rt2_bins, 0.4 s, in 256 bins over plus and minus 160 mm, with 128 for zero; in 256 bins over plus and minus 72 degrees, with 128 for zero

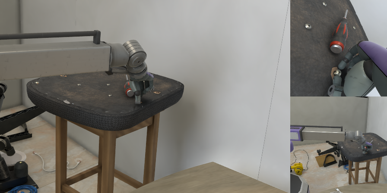R 559 731 202, 18 4 -98, -20 98 0, 3, tips 18 32 104, 18 63 105, 6 36 86, -8 32 78, -18 32 70. Camera 964 -712 783, -24 90 -35, 96 28 7

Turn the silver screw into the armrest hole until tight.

0 128 128 127 128 128 126 255 128 132 128 129 124 127 128 128 128 128 128 128 128 128 128
